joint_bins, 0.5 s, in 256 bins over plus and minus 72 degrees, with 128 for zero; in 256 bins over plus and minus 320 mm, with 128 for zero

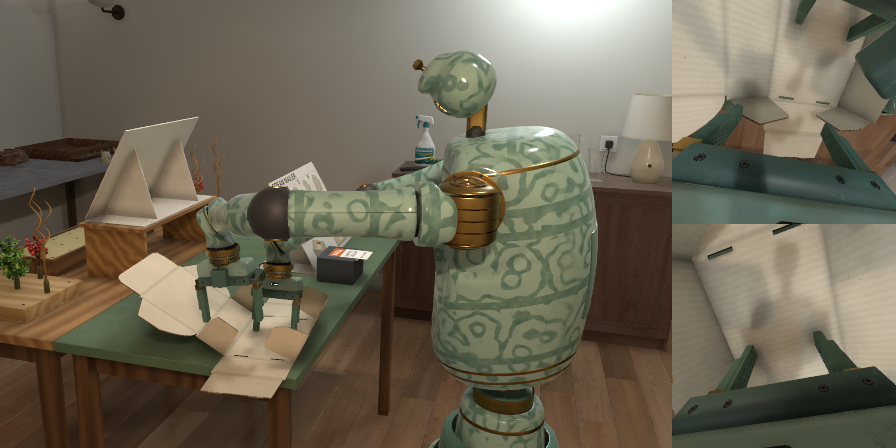R joints 78 16 -87 78 100 -86 -6, 522 -20 16, -1 20 -98, 100 4 0, 80. L joints 101 19 -107 70 130 -94 -10, 564 119 97, -12 0 -99, -99 -5 12, 110. Torso joints 268. Base. Camera 2 1325 646, 26 -93 -25, -96 -27 2

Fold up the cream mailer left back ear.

128 128 128 127 128 128 128 186 132 136 124 154 122 136 141 251 128 128 128 128
